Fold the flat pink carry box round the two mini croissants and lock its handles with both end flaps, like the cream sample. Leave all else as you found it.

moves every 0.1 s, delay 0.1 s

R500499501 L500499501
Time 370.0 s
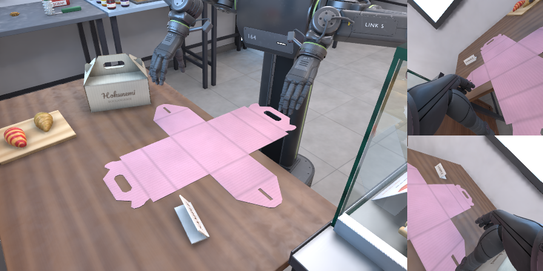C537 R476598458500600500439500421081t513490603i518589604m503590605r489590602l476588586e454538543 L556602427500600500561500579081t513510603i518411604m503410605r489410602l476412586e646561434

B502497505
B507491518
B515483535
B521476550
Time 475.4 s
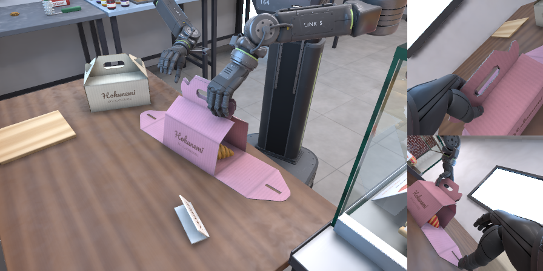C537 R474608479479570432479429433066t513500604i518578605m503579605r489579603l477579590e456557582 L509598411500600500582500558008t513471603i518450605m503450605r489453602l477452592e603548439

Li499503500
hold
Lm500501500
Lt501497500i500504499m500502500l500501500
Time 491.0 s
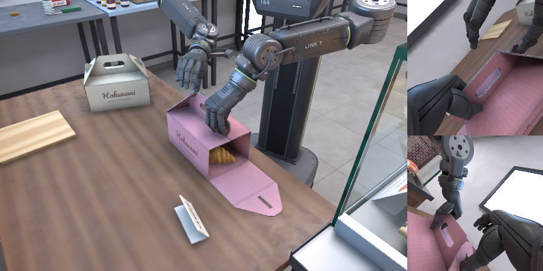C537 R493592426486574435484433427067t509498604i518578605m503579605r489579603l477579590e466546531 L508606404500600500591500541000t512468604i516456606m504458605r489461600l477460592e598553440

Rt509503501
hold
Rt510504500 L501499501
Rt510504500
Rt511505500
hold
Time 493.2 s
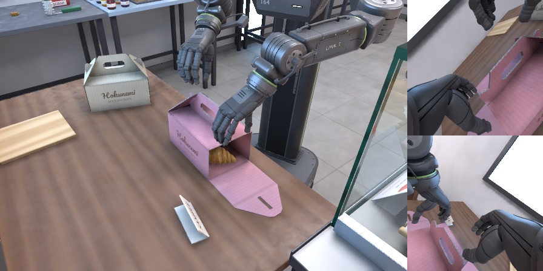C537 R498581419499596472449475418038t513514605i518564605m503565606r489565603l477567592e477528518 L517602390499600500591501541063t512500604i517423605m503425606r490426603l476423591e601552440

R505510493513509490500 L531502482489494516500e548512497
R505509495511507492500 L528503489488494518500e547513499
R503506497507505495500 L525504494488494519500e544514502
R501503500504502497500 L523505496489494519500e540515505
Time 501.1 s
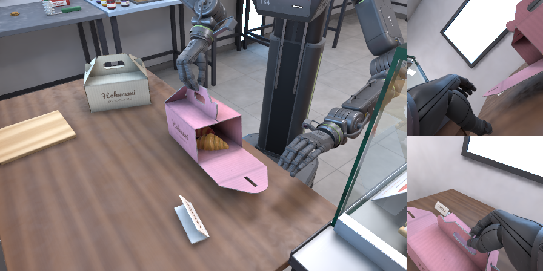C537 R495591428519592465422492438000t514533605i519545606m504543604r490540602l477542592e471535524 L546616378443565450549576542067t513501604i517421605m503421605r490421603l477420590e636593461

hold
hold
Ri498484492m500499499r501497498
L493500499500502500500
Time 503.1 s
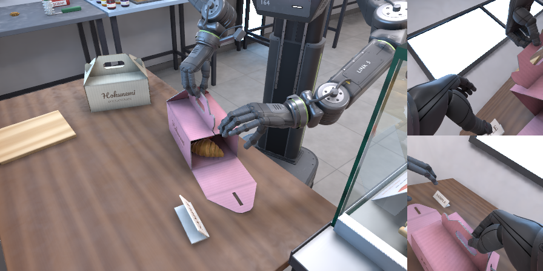C537 R497594424511598483421498438000t512535604i514546605m503544604r489541601l477542592e480533515 L515595383432572487571569513067t513501604i517421605m503421605r490421603l477420590e613557439

R502501498505500502500 L488488526501511498500
R502502498504500502500 L494493515
Rt501521490i503482492 L497496507
L499499503500501500500
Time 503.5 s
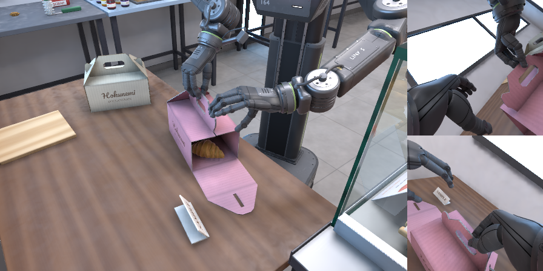C537 R497594423509599488421500438000t512534604i514546605m503544604r489541601l477542592e483533512 L511591391433574495574567505067t513501604i517421605m503421605r490421603l477420590e612552438

hold
hold
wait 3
L501500500
hold
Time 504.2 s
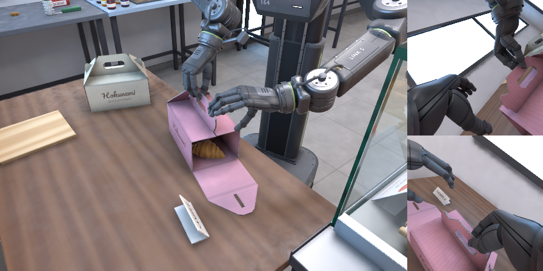C537 R497594423508599489421499438000t512534604i516546605m503544604r489541601l477542592e484533511 L511591391433574496574567505067t513501604i517421605m503421605r490421603l477420590e611552438

hold
hold
Rr500500501 L513502501499495502500
L526506501498489504500
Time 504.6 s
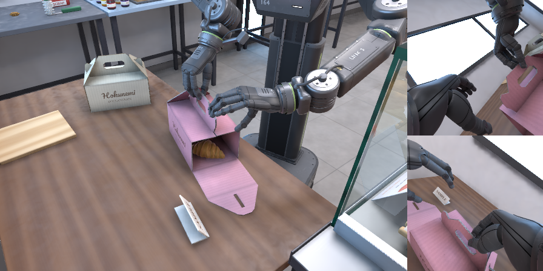C537 R497594423508599489421499438000t512534604i516546605m503544604r489541601l477542592e484533511 L511591391433574495574567505067t513501604i517421605m503421605r490421603l477420590e611552438

Rt501521491m501498500r501498499 L539509501498484507500
R500502501 L546510500497481508500
R499501503498498499500 L549511500497480509500
R497500506496495498500 L549512500496480508500
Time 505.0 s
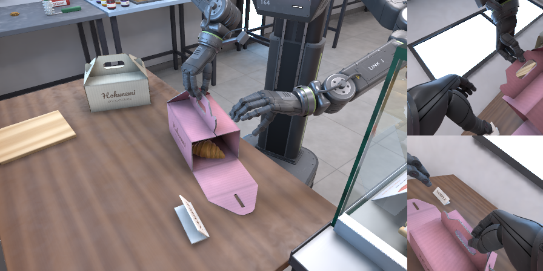C537 R497594423508599489421499438000t512534604i516546605m504544605r490541601l477542592e484533511 L524594391430568480566573517067t513501604i517421605m503421605r490421603l477420590e628560440

R495499509495494497500 L546517498496480508500
R494498511495493497500t501521490i500481491r500500501 L542523497496480508500
R493497510495493497500 L535534494496480508500
R494497509494493497500 L528544492497481507500
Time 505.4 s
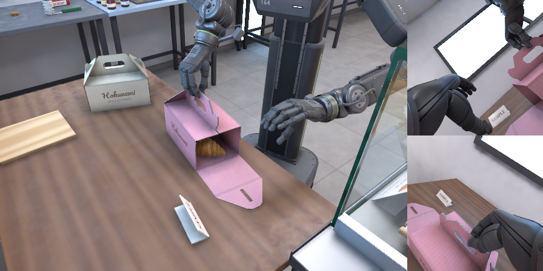C537 R496594425512598484426498433000t512534604i518545605m504545605r490542602l477542592e479533515 L539600389430560461554580527067t513501604i517421605m503421605r490421603l477420590e642580452

R494497509494493497500i498485493r500496498 L521547492497483506500
R494497509494493497500 L515543494498486505500
R493497509495493497500e486501516 L508529497
R493497509495494496500e487499516 L503515500
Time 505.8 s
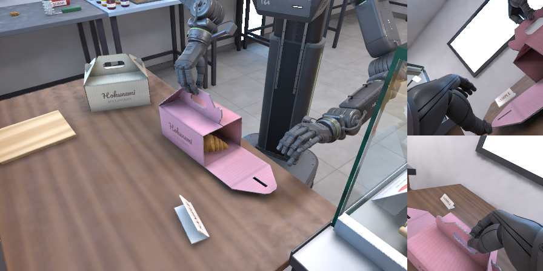C537 R494593427517596478432496427000t512533604i518545605m504545605r489542602l477542592e473534521 L547615386435554447542584534067t513501604i517421605m503421605r490421603l477420590e639598467

R492498509495494496500i499484492 L501505501
R492498508495494496500
R493498508495493496500
R492498507494493496500
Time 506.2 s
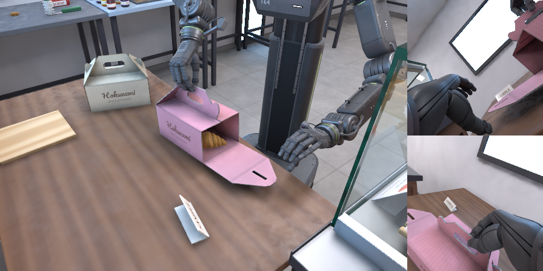C537 R492592430523594475437494422000t512534604i517545605m504544605r489541602l477542592e468534527 L547617386435553445541585534067t513501604i517421605m503421605r490421603l477420590e637600469

R492498507494493496500
R492498507495494497500
R494498505497496498500
R497499504
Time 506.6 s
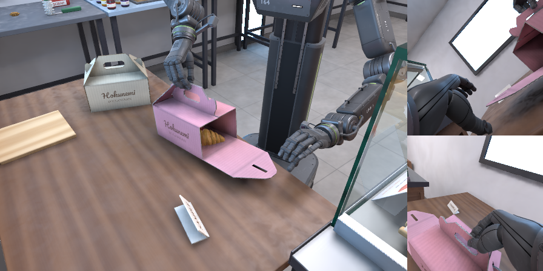C537 R489591431528591471443492418000t512534604i517546605m504544605r489540601l477542592e465536532 L547617386435553445541584534067t513501604i517421605m503421605r490421603l477420590e637600469

R500500502499499499500 L500499501
hold
hold
R498499503499500499500 L491502505500497501500
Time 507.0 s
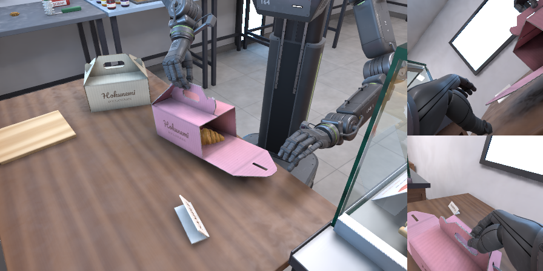C537 R489591432530591470444491418000t512534604i517546605m504544605r489540601l477542592e464536534 L547617386436554445541584534067t513501604i517421605m503421605r490421603l477420590e636600469

R496498505498500497500 L482504508500495501500
R495497506497500497500 L475506507500495501500
R496498506497500497500i500483491r501499500 L473504502499496500500
R497499504 L474503494
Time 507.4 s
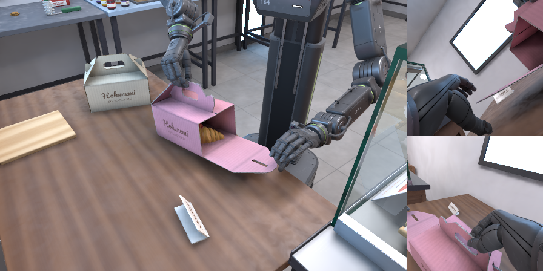C537 R488591433532589468444491418000t512534604i517546605m504544605r489540601l477542592e463536536 L541619387438553443538585536067t513501604i517421605m503421605r490421603l477420590e630604473

R499499502 L476502488
L477501484
R501501499501500501500 L478500483
R503502498503500503500 L483500487
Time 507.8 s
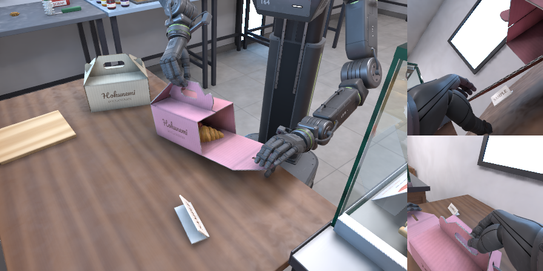C537 R487591433533589468444491418000t512534604i516546605m504544605r490541602l477542592e462537537 L532620382438553441538585536067t513501604i517421605m503421605r490421603l477420590e618603469

R505503497506500505500 L490499492
R506502496507500506500
R507502495508500506500
R507503495508501507500
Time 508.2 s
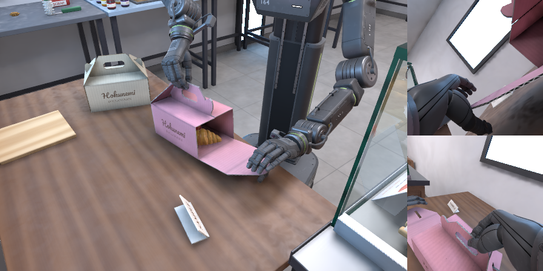C537 R488592432528592474444493417000t512534604i516546605m504544605r490541602l477542592e464535533 L529620380438553441538585536067t513501604i517421605m503421605r490421603l477420590e614601467

R507503495508501507500
R506503496507500506500e513492483 Lt500499500
R505503496506500505500
R504502497505500505500
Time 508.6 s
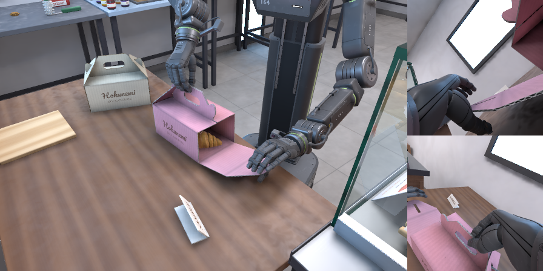C537 R490593430520596483444497417000t512534604i516546605m504544605r490541602l477542592e468533527 L529620380438553441538585536067t513500604i517421605m503421605r490421603l477420590e614601467

R504502497505500505500t501520491m499497499r500498499
R504501498504500504500
R503501498504500503500
R504502498504500503500
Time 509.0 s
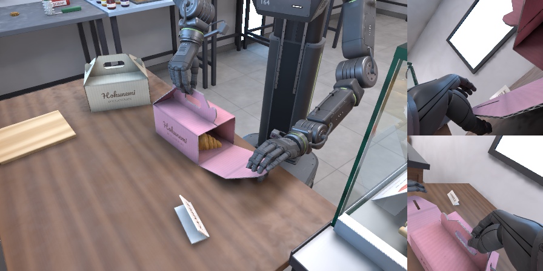C537 R491594429515598488444499417000t512534604i516546605m503544605r489541602l477542592e472531523 L529620380438553441538585536066t512500604i517421605m503421605r490421603l477420590e614601467

R503502498504500503500
R503502499
hold
hold
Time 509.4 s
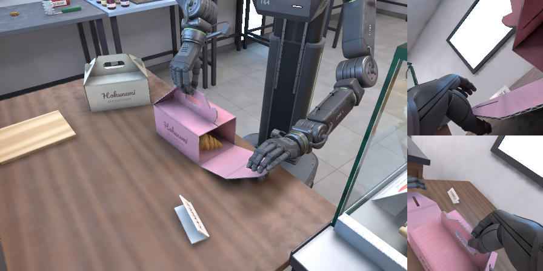C537 R492594429512599492444500417000t512534604i516546605m503544605r489541602l477542592e474531521 L529620380438553441538585536066t512500604i517421605m503421605r490421603l477420590e614601466

L494489500502503498500
L488478499504507496500t502500500
L485467502505510494500
L485462508506512493500t502500501
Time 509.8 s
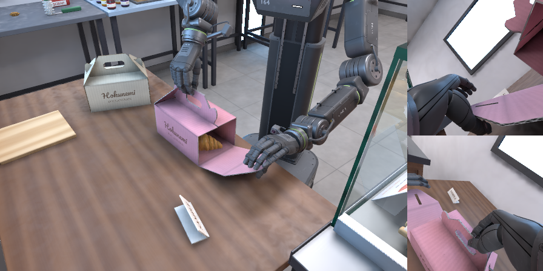C537 R492594428512599492444500417000t512534604i516546605m503544605r490540602l477542592e474531520 L526614380437557448544582536067t513500604i517421605m503421605r490421603l477420590e617597461

L487460516505513492500
L488461522505514493500
L487465526504515493500
L485469529504516493500t500499500
